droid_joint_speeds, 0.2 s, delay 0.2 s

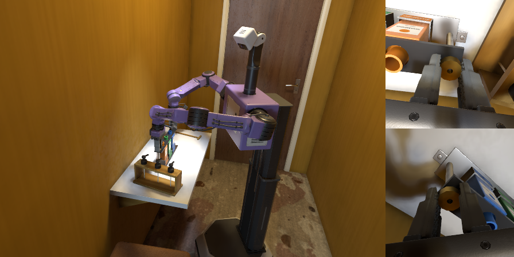R joints 121 82 48 124 59 93 164, 402 -337 143, 0 0 -100, -48 88 0, 27. L joints 100 -1 67 70 83 86 -162, 512 -68 144, 0 0 -100, 41 91 0, 25. Torso joints 810. Base. Camera 581 1222 879, -18 -89 -43, -98 17 5

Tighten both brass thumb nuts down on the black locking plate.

[0.00, 0.00, 0.00, 0.00, 0.00, 0.00, 0.01, 0.61, 0.00, 0.00, 0.00, 0.00, 0.00, 0.00, -0.01, 0.61, 0.000, 0.000, 0.000, 0.00]
